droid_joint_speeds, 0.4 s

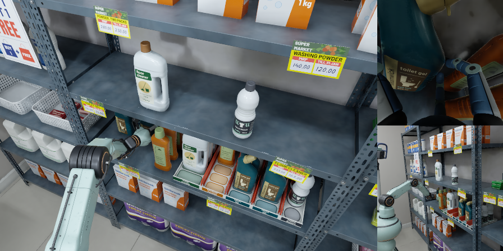R joints -21 60 74 49 -43 57, 798 182 106, 95 -17 -26, -18 -98 0, 88, tips 0 -114 125, 18 11 147, -18 11 147. Torso joints 313. Base. Camera -40 -375 1071, 66 30 -69, 41 -91 0

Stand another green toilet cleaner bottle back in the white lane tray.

[0.00, 0.00, -0.01, 0.00, 0.00, 0.00, 0.40, 0.000, 0.041, 0.027, 0.000, 0.000, 0.000, 0.000, 0.000, 0.000, 0.000, 0.000, 0.000, 0.000]
